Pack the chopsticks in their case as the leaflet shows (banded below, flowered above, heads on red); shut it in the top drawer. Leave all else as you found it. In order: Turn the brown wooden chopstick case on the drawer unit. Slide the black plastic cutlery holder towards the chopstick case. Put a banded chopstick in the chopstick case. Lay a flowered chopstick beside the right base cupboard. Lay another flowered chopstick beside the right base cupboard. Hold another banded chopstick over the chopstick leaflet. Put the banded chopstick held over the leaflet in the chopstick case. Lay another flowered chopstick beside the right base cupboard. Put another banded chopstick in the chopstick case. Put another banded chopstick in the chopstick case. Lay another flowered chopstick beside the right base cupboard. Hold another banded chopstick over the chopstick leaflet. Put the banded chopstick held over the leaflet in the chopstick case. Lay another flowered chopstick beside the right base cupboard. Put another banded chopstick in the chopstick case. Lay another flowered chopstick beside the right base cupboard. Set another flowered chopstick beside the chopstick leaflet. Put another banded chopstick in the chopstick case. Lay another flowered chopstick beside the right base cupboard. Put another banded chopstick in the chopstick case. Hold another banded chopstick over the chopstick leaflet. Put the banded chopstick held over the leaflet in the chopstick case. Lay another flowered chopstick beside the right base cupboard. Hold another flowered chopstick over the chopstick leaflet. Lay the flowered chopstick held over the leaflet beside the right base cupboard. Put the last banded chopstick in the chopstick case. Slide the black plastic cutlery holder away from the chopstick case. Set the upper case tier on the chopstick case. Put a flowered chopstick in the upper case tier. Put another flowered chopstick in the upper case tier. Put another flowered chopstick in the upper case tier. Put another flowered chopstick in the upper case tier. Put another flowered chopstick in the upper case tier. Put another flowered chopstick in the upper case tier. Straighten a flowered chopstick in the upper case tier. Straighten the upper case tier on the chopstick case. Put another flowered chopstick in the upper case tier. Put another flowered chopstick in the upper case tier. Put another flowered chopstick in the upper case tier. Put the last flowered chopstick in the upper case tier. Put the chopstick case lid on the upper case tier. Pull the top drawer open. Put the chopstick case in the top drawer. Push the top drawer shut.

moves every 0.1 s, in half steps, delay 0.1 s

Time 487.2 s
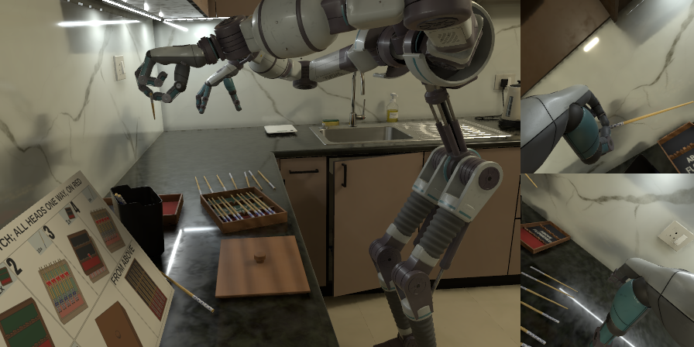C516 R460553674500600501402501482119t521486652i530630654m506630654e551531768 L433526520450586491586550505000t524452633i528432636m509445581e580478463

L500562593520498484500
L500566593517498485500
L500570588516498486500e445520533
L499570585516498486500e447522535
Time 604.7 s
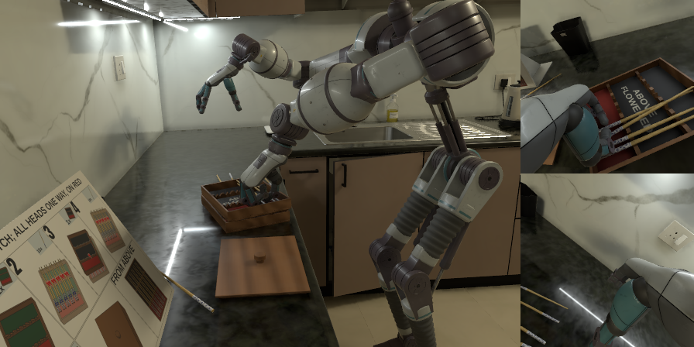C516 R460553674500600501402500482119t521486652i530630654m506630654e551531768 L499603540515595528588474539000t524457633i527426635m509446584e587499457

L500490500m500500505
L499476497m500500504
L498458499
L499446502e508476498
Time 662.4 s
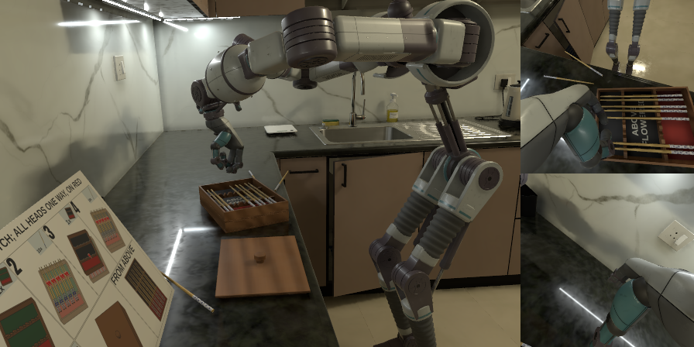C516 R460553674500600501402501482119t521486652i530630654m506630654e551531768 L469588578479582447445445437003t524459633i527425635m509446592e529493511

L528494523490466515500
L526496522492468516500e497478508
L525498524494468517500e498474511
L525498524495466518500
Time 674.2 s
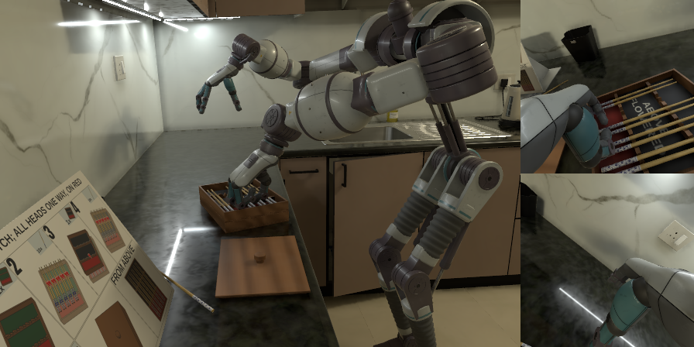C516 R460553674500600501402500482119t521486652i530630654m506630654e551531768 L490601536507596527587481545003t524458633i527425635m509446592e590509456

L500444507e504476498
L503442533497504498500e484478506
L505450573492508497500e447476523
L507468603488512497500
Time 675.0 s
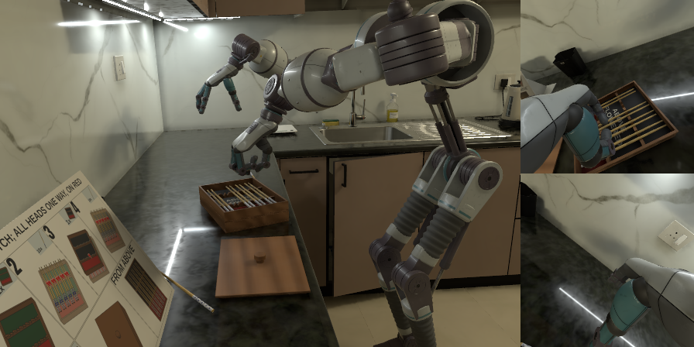C516 R460553674500600501402501482119t521486652i530630654m506630654e551531768 L493586562511598515591484538003t524458633i527425635m508446593e572502465

L514514614489514502500e403508576
L511518612490512505500e408512579
L512530610491510506500e412520584
L511536607493510507500e419528593
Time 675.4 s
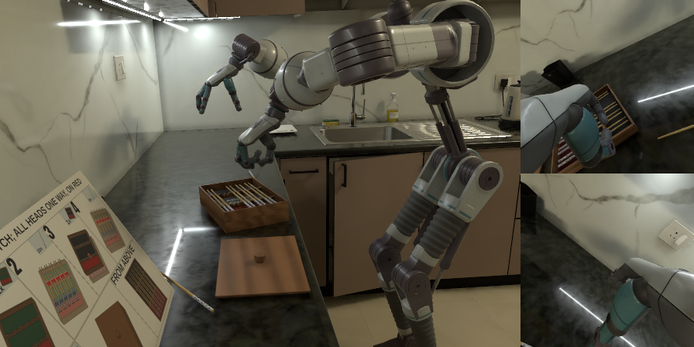C516 R460553674500600501402501482119t521486652i530630654m506630654e551531768 L495589585509599506595490531003t524458633i527425635m508446593e552503480

L514546604493510507500e427538591
L511548593495510508500e438542584
L510542576497508508500e455538569
L507532555498506506500e469528551
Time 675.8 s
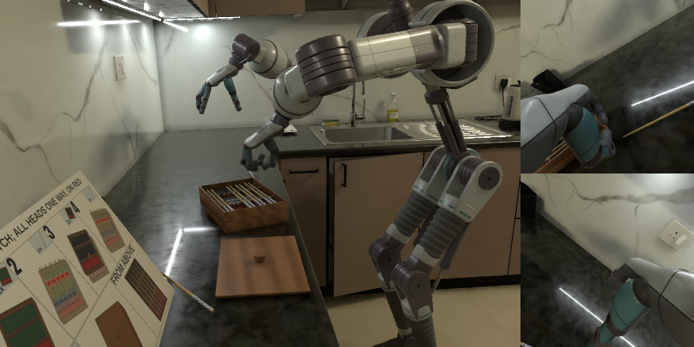C516 R460553674500600501402501482119t521486652i530630654m506630654e551531768 L497598605504600501597496525003t524458633i527425635m508446593e537510499

L504524538498504506500e479522539
L504520524e486516525
L502510516501502503500
L503506509
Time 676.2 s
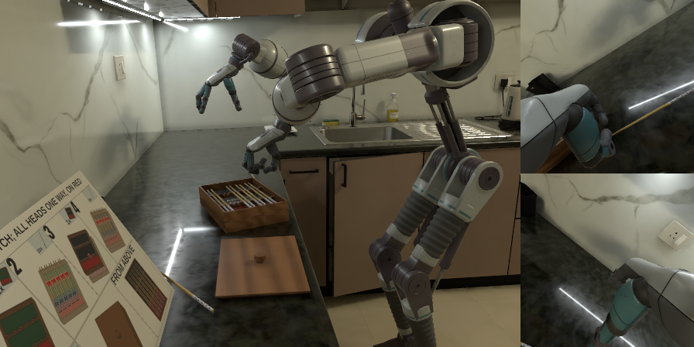C516 R460553674500600501402500482119t521486652i530630654m506630654e551531768 L498603613501600500597499523003t524458633i527425635m508446593e532514508

hold
hold
hold
L495522504500502500500t500502500i500498500
L490544508
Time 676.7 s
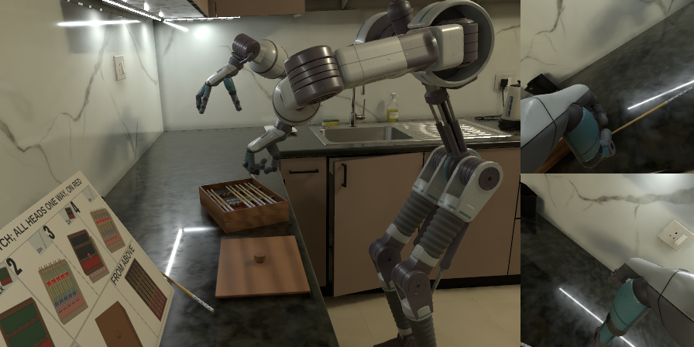C516 R460553674500600501402500482119t521486652i530630654m506630654e551531768 L498603614500600500598500522003t524458633i527425635m508446593e531515509

L489550510500502500500e498528511
L490540505502502501500e498518511
L495528504
L500520500
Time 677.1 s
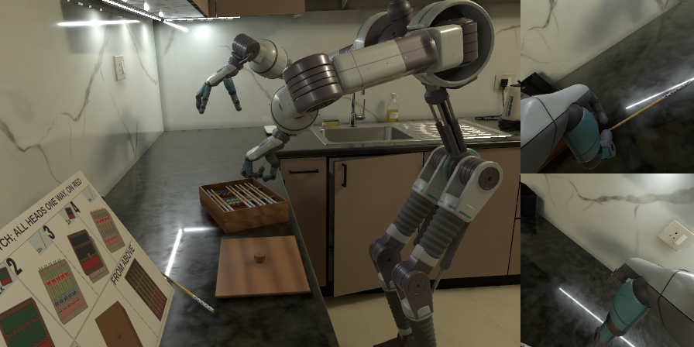C516 R460553674500600501402500482119t521486652i530630654m506630654e551531768 L496612615501600500598499520005t524460633i527423635m508446593e531520511

L500512500
L500514500
hold
hold
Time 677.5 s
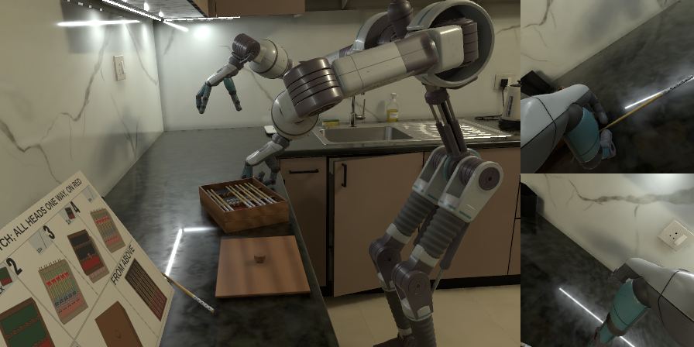C516 R460553674500600501402500482119t521486652i530630654m506630654e551531768 L496615615500600500598500520005t524460633i527424635m508446593e531522511

hold
Lt500496501i500502501
Lt500495501i500504501
Lt500495500
Lt500496500i500504501
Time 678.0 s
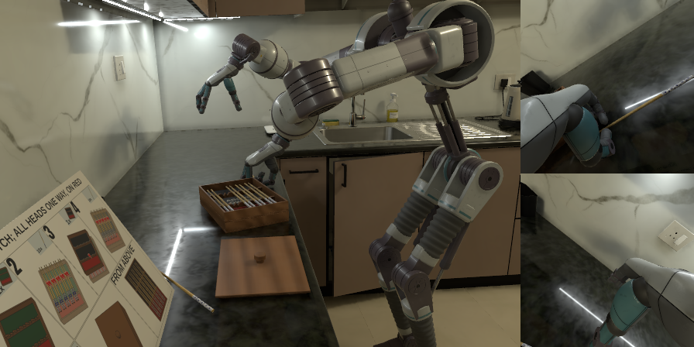C516 R460553674500600501402500482119t521486652i530630654m506630654e551531768 L496615615500600501598500520000t524457634i527426635m508446593e531522511

Lt500497500i500504501
Lt500497500i501504501
Lt500497500i501505501
Lt500496500i501505501
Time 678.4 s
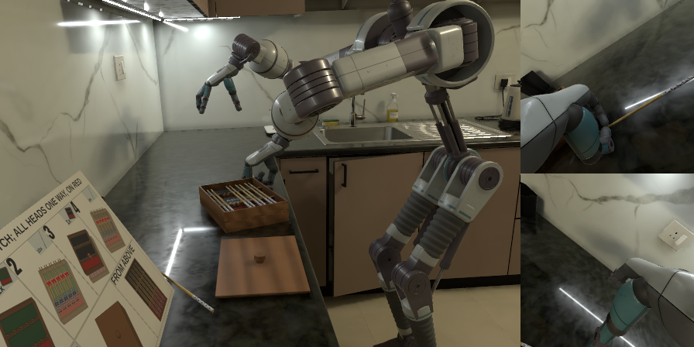C516 R460553674500600501402500482119t521486652i530630654m506630654e551531768 L496615615500600501598500520000t524453633i528431635m508446593e531522511

Lt500496500i500504500
Lt500499499i500501499m500500499
Lt500497498i500503498m501500496
hold
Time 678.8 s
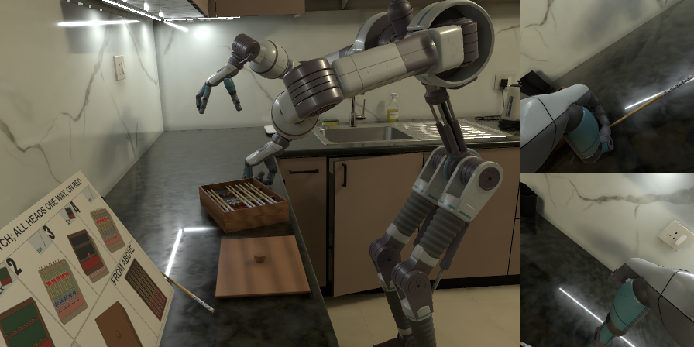C516 R460553674500600501402500482119t521486652i530630654m506630654e551531768 L496615615500600501598500520000t524451634i528433635m508446593e531522511

Lm500500496
L503500499m500500496
L503492499
L500480500m500500496
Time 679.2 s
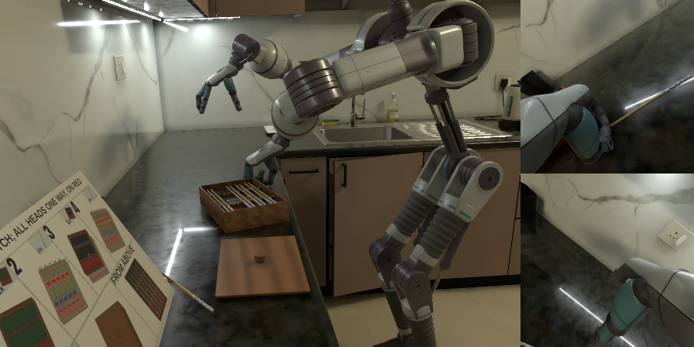C516 R460553674500600501402500482119t521486652i530630654m506630654e551531768 L496615615500600501598500520000t524451633i528433635m509445587e531522511

L498468499506500502500e505480484
L499458497512500503500m500500496e515478467
L502448494521500504500e527480451
L502442494526500505500
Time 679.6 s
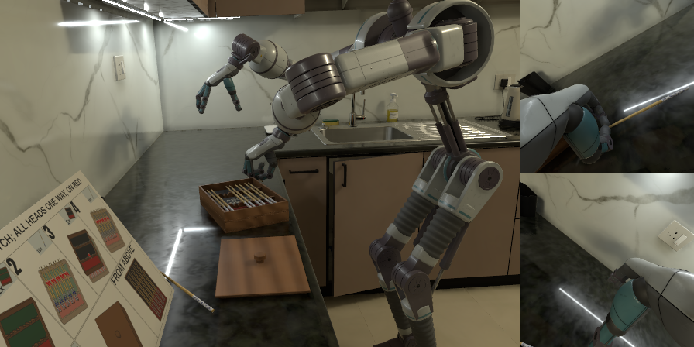C516 R460553674500600501402500482119t521486652i530630654m506630654e551531768 L496608615499600506598500520000t524451633i528433635m509445583e532519508

L500438493527500506500m500499498
L500446493519504503500
L495458492507508500500e516470472
L490472493492512495500
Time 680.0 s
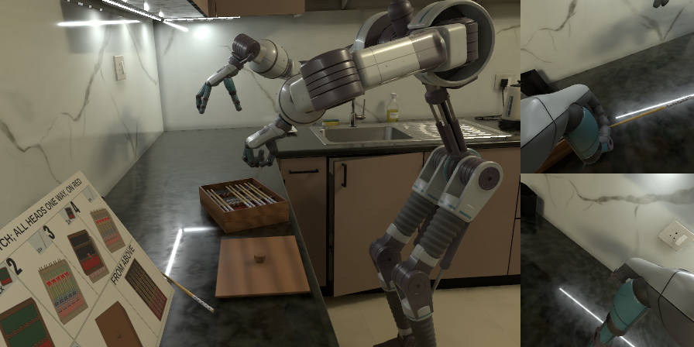C516 R460553674500600501402500482119t521486652i530630654m506630654e551531768 L496596614496598522598500518000t524451633i528433635m509444581e539517497

L487482494479516491500
L485490493473518490500
L485494490472520489500
L486494489470520488500e475446531
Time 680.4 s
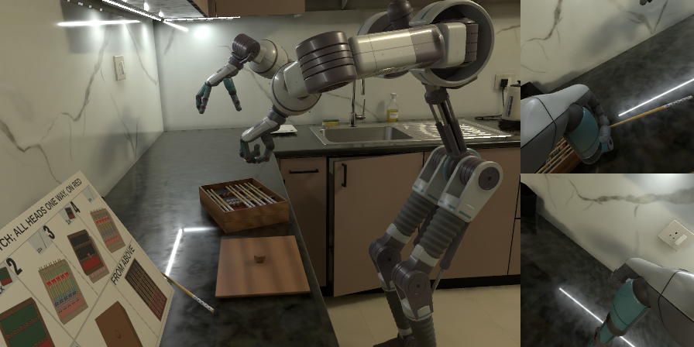C516 R460553674500600501402500482119t521486652i530630654m506630654e551531768 L494593612503600507600496507000t524451633i528433635m509444581e537508498

L486492489471522486500e476446537
L485494490472522484500e478452534
L485496490474522485500e480460535
L485496490475524484500
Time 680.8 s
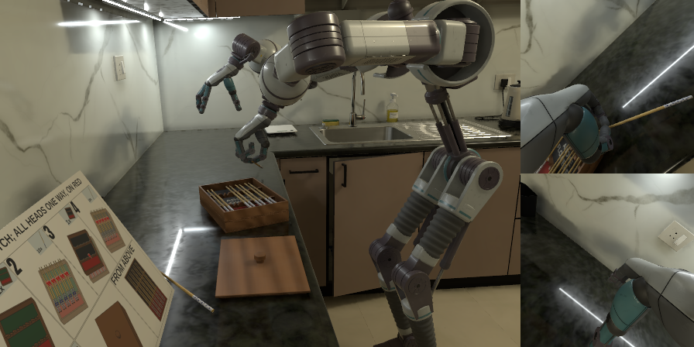C516 R460553674500600501402500482119t521486652i530630654m506630654e551531768 L491592609513598486599486493000t524451633i528433635m509444581e532497505

L485494490475524484500
L486496489476524482500
L488498490479524481500
L486498489480524480500
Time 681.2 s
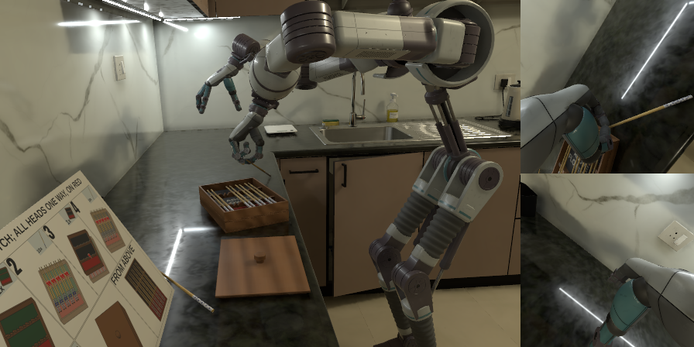C516 R460553674500600501402500482119t521486652i530630654m506630654e551531768 L489591606520592466594472480000t524451633i528433635m509444581e528491512

L486500489481526478500
L486498489483526479500e489484528
L487498487483526479500e490486527
L487498487485526479500e490490527
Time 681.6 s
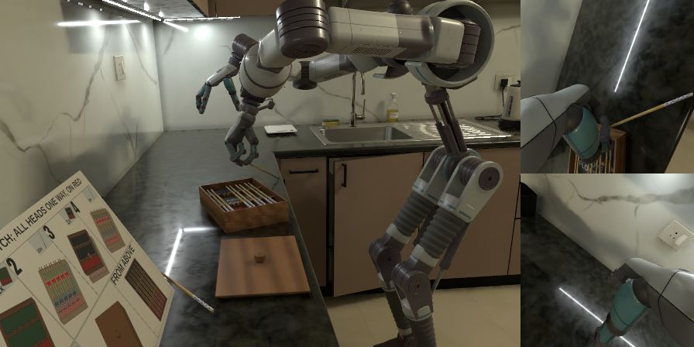C516 R460553674500600501402500482119t521486652i530630654m506630654e551531768 L486590603525583450584456468000t524451633i528433635m509444581e526488518

L487502487486526477500
L487500487489528476500
L487500487489528476500
L487500487492528476500
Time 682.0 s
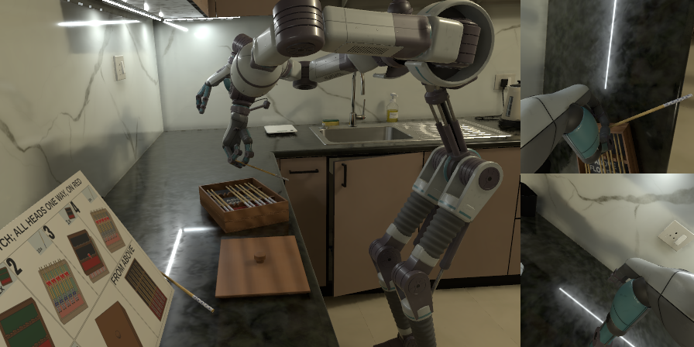C516 R460553674500600501402500482119t521486652i530630654m506630654e551531768 L484590599527573438568439458000t524451633i528433635m509444581e524487523

L489502488492528476500
L488500485495528475500
L488500485495528475500e495506516
L488500485497526475500e494506517
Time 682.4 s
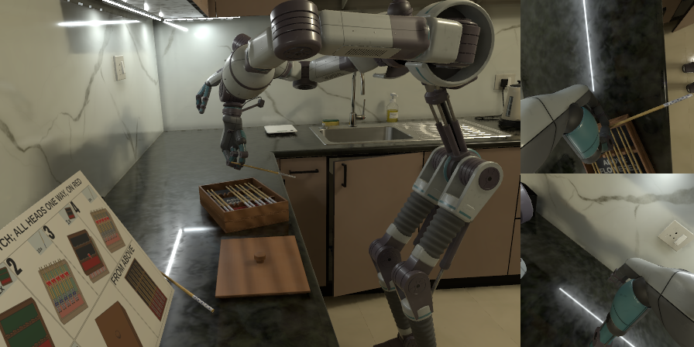C516 R460553674500600501402500482119t521486652i530630654m506630654e551531768 L481589596525565429546427450000t524451633i528433635m509444581e523489526

L490502486497528475500e495514511
L491504485500528474500e495520508
L489500483502528475500
L488498485504528476500
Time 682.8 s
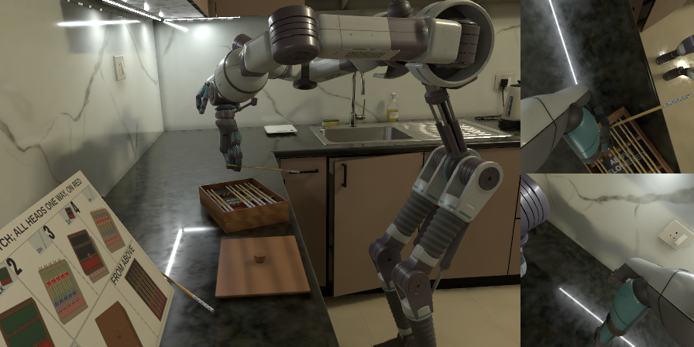C516 R460553674500600501402500482119t521486652i530630654m506630654e551531768 L479589593522560423521420443000t524451633i528433635m509444581e522492529

L491500485504528476500
L491502485506528476500
L489500483508528477500
L489500483508528477500
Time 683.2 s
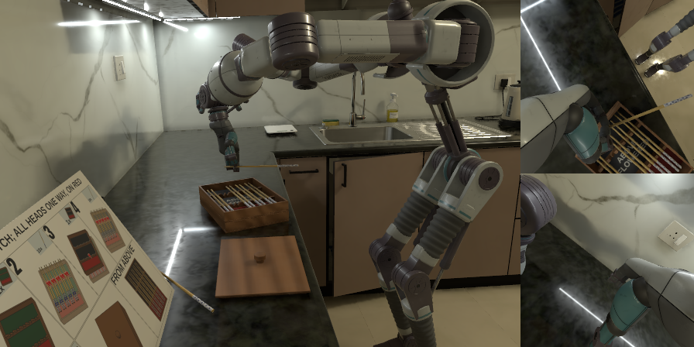C516 R460553674500600501402500482119t521486652i530630654m506630654e551531768 L476589590516560422495422438000t524451633i528433635m509444581e521496529

L489500483510528478500e499514502
L489502483512528477500e499514502
L489500483512526477500
L490500482514526478500
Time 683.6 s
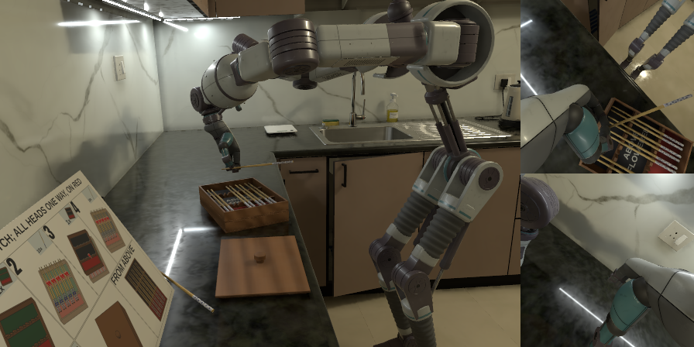C516 R460553674500600501402500482119t521486652i530630654m506630654e551531768 L474590586510565424470430436000t524451633i528433635m509444581e521499529

L490502482516526479500
L490500482517528480500
L488500482516528482500
L490500482518526483500i501504498
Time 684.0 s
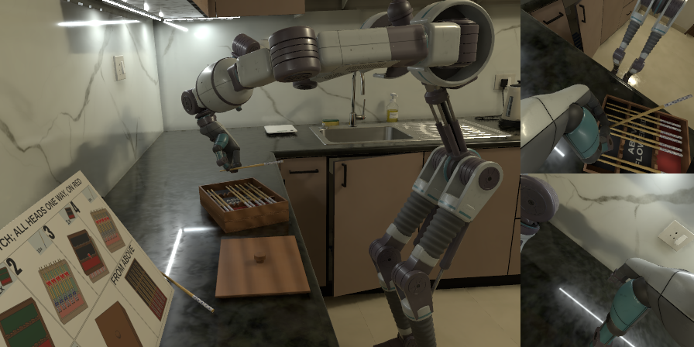C516 R460553674500600501402500482119t521486652i530630654m506630654e551531768 L471590583506572431448444436000t524451633i528433635m509444581e522503527

L490502482519524481500e503512495
L489500481521526483500
L489500481523526484500
L491504480524524485500
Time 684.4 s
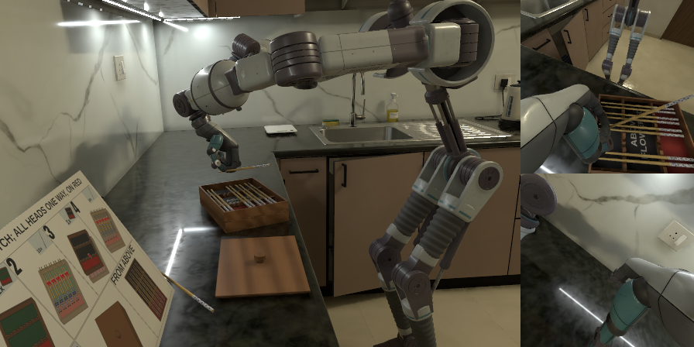C516 R460553674500600501402500482119t521486652i530630654m506630654e551531768 L469590580503581442430460441000t524451633i528434635m509444581e522506526

L489502481523524486500
L489502481525524487500
L489502481525524487500
L490502482524522489500
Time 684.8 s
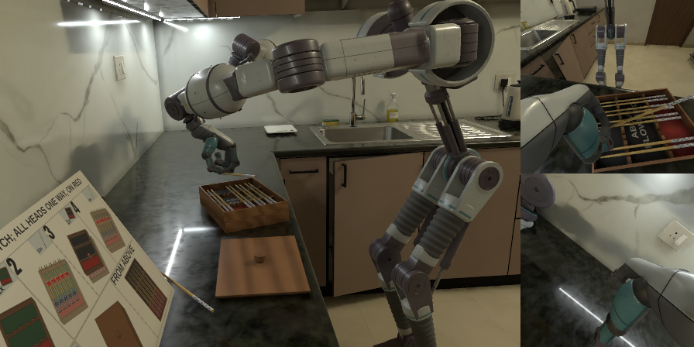C516 R460553674500600501402500482119t521486652i530630654m506630654e551531768 L467591576503590457417478449000t524451633i528434635m509444581e524510523

L489502483523520491500e503508495
L493506488516514494500
L497512493507508497500
L500516500
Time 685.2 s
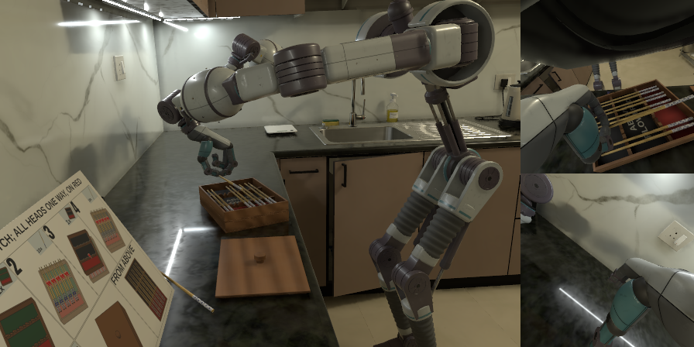C516 R460553674500600501402500482119t521486652i530630654m506630654e551531768 L465592574504595470410490457000t524451633i528434635m509444581e524512522

L499512502
L500508500
hold
L501502498
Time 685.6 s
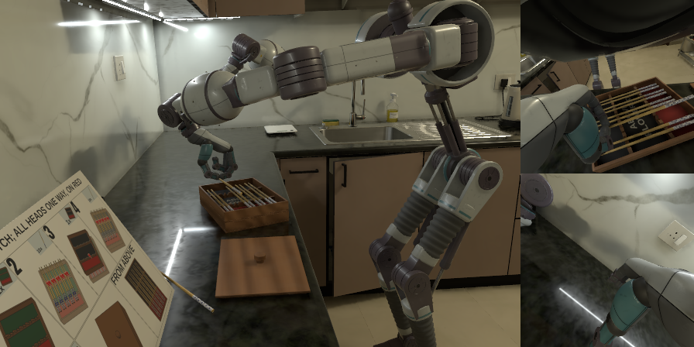C516 R460553674500600501402500482119t521486652i530630654m506630654e551531768 L465594574504595470410490458000t524451633i528434635m509444581e524514523

hold
hold
hold
L500512496511498505500
L501522491522494510500
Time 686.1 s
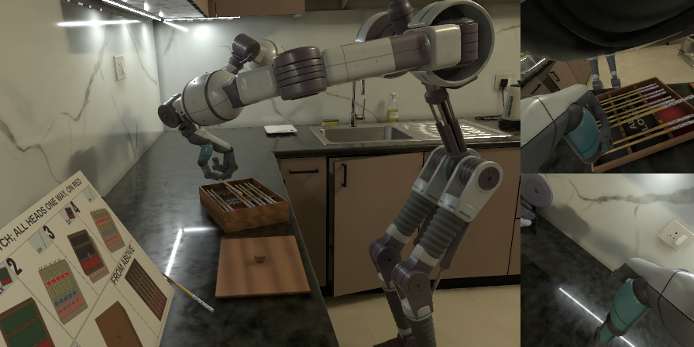C516 R460553674500600501402500482119t521486652i530630654m506630654e551531768 L465595574503595470410490458000t524451633i528434635m509444581e524514522

L504528486526494512500
L503522488524496511500e527514448
L503520492515498507500
L501514498
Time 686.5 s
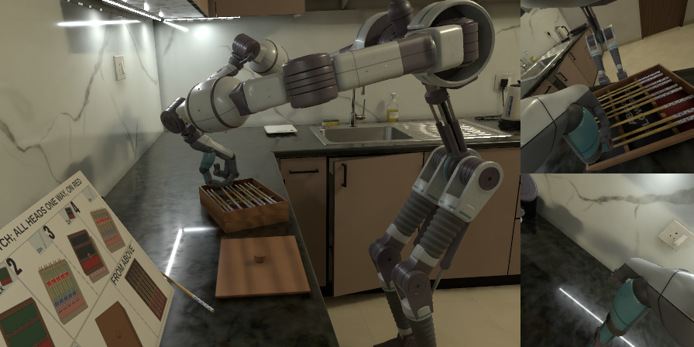C516 R460553674500600501402500482119t521486652i530630654m506630654e551531768 L466600572497599486412491453000t524451633i528434635m509444581e529518513

L500512504
L499510502
L500506500
hold
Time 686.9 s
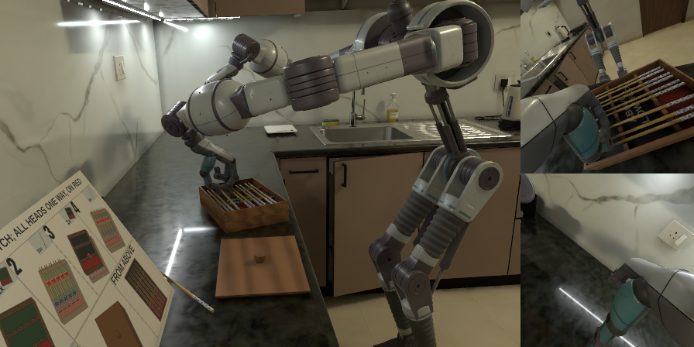C516 R460553674500600501402500482119t521486652i530630654m506630654e551531768 L465602572496599487412491453000t524451633i528434635m509444581e530519512

hold
hold
Lt500499500i500503498
Li500501499
Lt500501500i500499500
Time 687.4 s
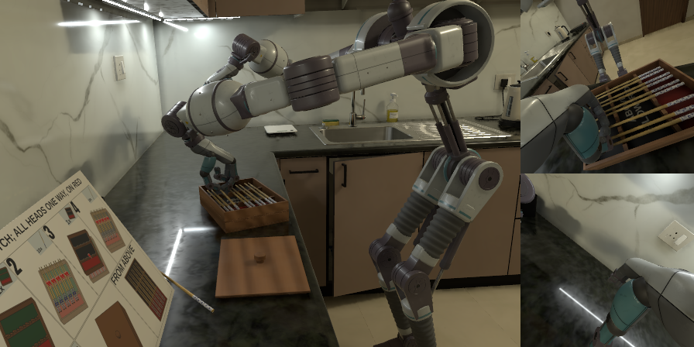C516 R460553674500600501402500482119t521486652i530630654m506630654e551531768 L465603572496599487412490453000t524451633i528434635m509444581e530519511

hold
Lt500502500i500499500
Lt500503500i499497500m500501503
Lt500506500i499493500m500501507
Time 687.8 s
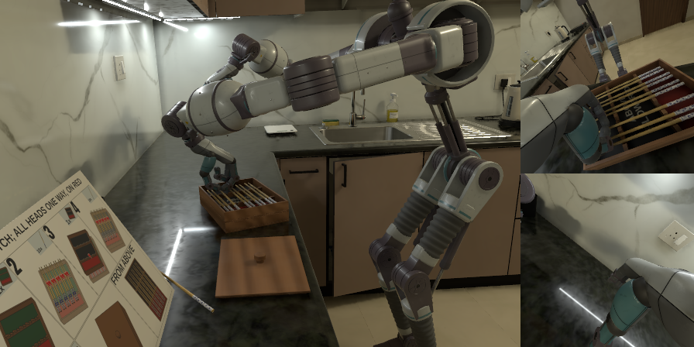C516 R460553674500600501402500482119t521486652i530630654m506630654e551531768 L465603572496599487412490453000t524452633i528432635m509444581e530519511

Lm500500507
Lm500500503
Lm500500506
L500498500t501501500
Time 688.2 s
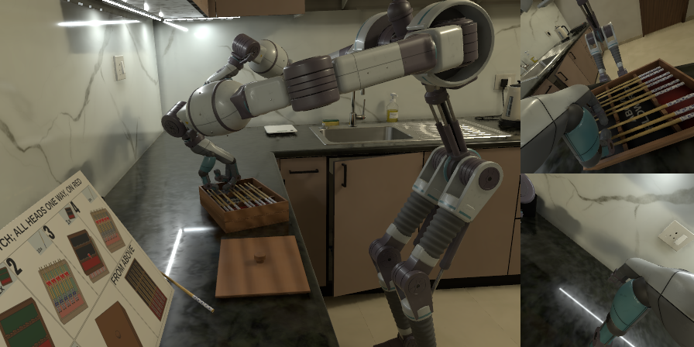C516 R460553674500600501402500482119t521486652i530630654m506630654e551531768 L465603572496599487412490453002t523457633i527426635m509445587e530519511

L500486500
L500468500
L498452499500498500500
L499448494497494501500e502468489
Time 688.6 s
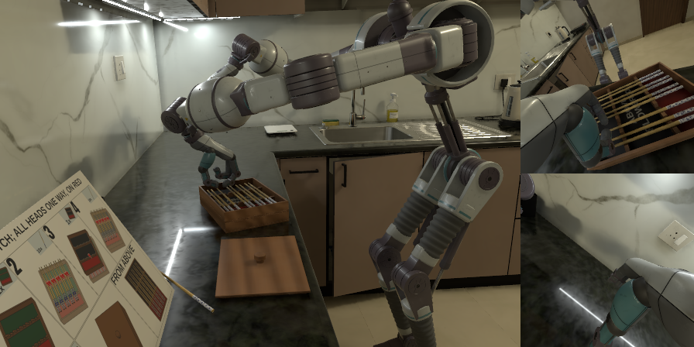C516 R460553674500600501402500482119t521486652i530630654m506630654e551531768 L465598572496599487412490453002t524458633i527426635m509445592e530518511

L496460483492484502500
L495476475485474505500
L492490471481468504500
L491492470480468506500
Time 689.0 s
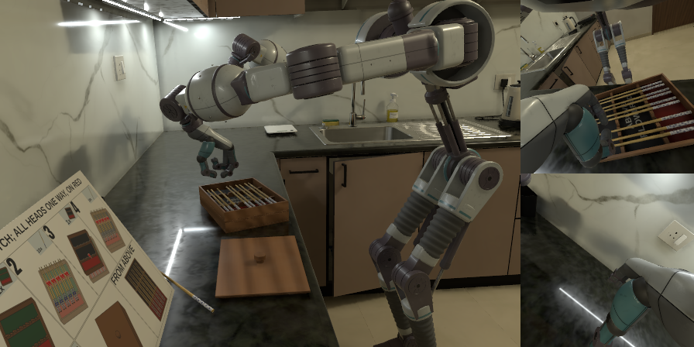C516 R460553674500600501402500482119t521486652i530630654m506630654e551531768 L465591568496598479420484442002t524458633i527426635m509445592e531512508

L490490467480468506500e507478485
L491490466481466507500e504476486
L492492468482466505500e510480485
L492494468484466506500e507484485
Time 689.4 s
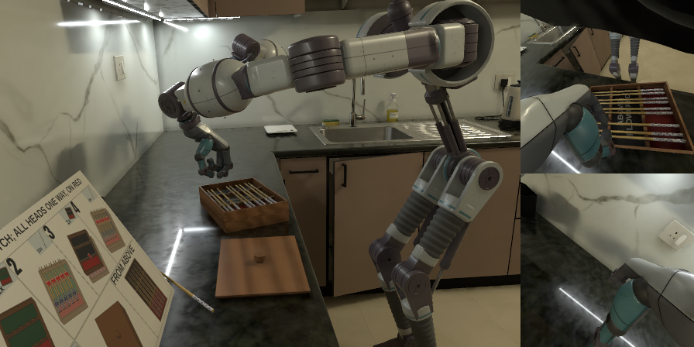C516 R460553674500600501402500482119t521486652i530630654m506630654e551531768 L463589561499594465437472428002t524458633i527426635m509445592e533508505

L490494467484466506500
L490494467483466508500
L491494466485466509500
L491496466485466509500
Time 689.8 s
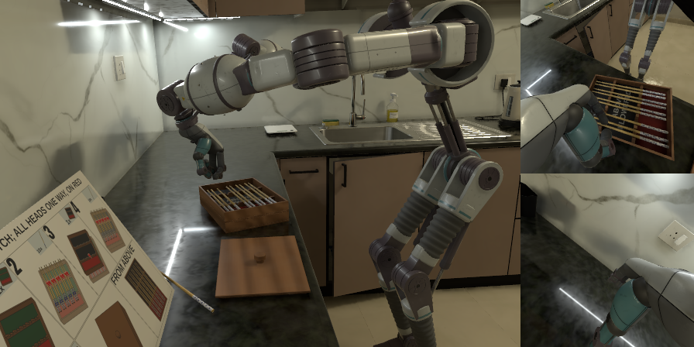C516 R460553674500600501402500482119t521486652i530630654m506630654e551531768 L461588554505589454457460419002t524458633i527426635m509445592e534505502

L490496465486466507500e509482487
L490496465486466507500
L490496465487466508500
L490498465487466508500
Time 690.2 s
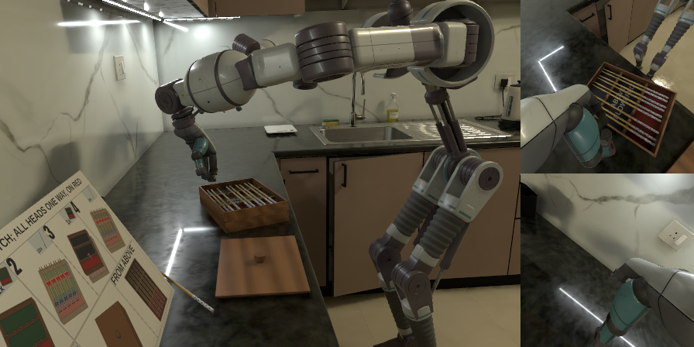C516 R460553674500600501402500482119t521486652i530630654m506630654e551531768 L459587546513584447481450416002t524458633i527426635m509445592e536502499

L490498465486466510500
L490498465488464511500
L490500465488464511500e513484484
L489500462489464510500e510484488
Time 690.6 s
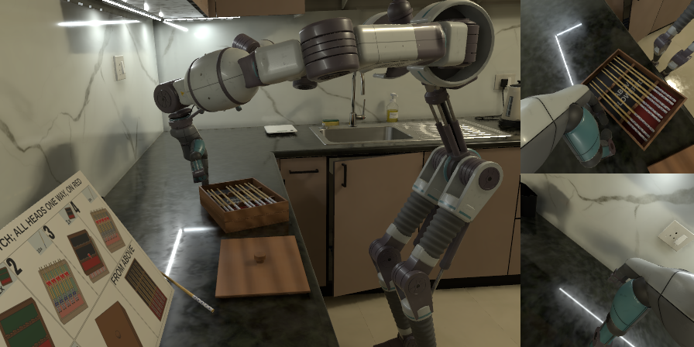C516 R460553674500600501402500482119t521486652i530630654m506630654e551531768 L457586539521580444506442419002t524458633i527426635m509445592e538501496

L489500462491466511500e513486484
L491502463491466511500
L492502461491466513500
L490500460491464513500
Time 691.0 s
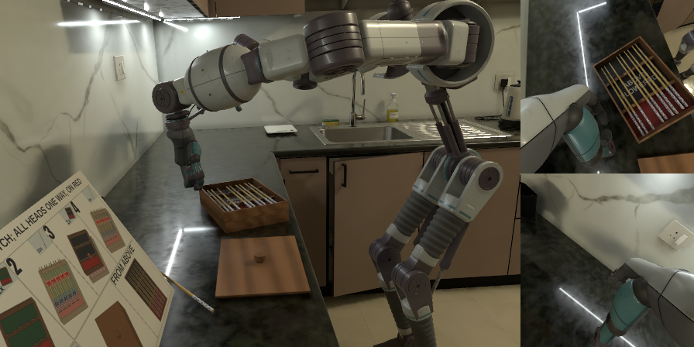C516 R460553674500600501402500482119t521486652i530630654m506630654e551531768 L456586531530578445530438428002t524458633i527426635m509445592e540498493

L490502460491464513500
L491504463492464512500
L490504460493466515500e516490482
L488504459493466515500e515488484
